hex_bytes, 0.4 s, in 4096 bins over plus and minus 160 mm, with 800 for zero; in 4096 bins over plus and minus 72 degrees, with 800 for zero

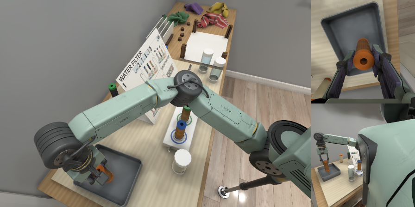R -198 532 110, 1 100 0, -59 0 -81, 36. Base. Camera 685, -2 81 59, 100 2 0

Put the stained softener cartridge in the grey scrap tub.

7EE8BA98D8098047F2C50800800800
